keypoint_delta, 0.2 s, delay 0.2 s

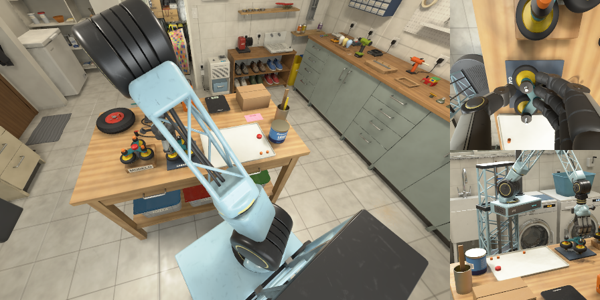R -300 703 622, 0 100 1, -19 0 98, 35, tips 0 -30 176, 30 28 178, 0 28 178, -30 28 178. Camera 1710, 0 76 65, 100 0 0

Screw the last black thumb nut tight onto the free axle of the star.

R503500502537500520458500478t500500500i500500500m500500500r500500500
